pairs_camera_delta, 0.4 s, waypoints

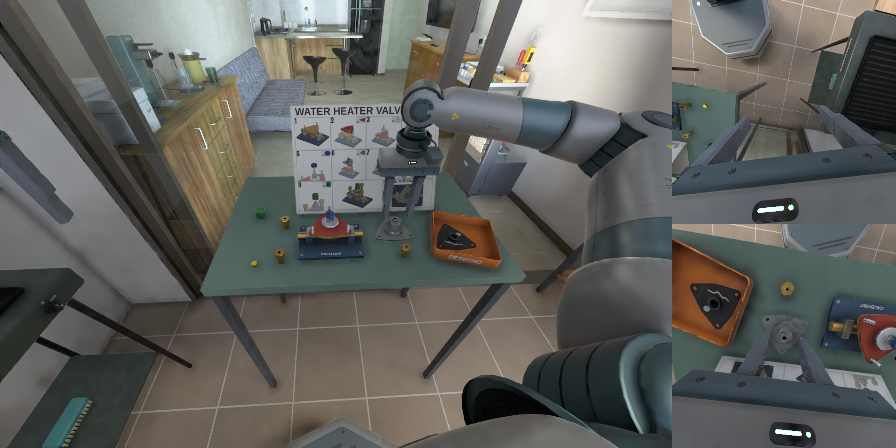R 159 -33 622, 0 74 68, -100 3 -3, 50. L -476 2 340, 0 74 68, -93 25 -28, 128. Camera 468, 0 -74 -68

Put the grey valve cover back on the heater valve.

R: position x=+0 y=+27 z=+25 rotation rx=-0.1 ry=-0.3 rz=-0.3 | L: position x=+0 y=+0 z=+0 rotation rx=+0.1 ry=+0.0 rz=+0.0
